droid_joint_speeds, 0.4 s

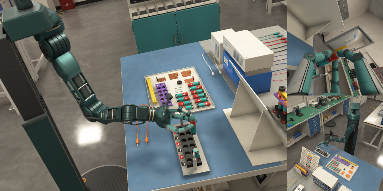R joints 64 14 100 49 -64 16, 429 -480 189, 61 -79 0, -66 -51 55, 18, tips 0 -19 152, 13 8 152, -16 9 151. Torso joints 658. Base. Camera 38 -1156 880, 26 78 -57, 89 -42 -18

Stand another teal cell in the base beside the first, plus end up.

[0.03, -0.03, -0.04, 0.08, 0.10, 0.02, 0.98, 0.000, 0.000, 0.000, 0.003, 0.000, -0.001, 0.000, 0.000, -0.002, 0.000, 0.000, 0.000, 0.000]
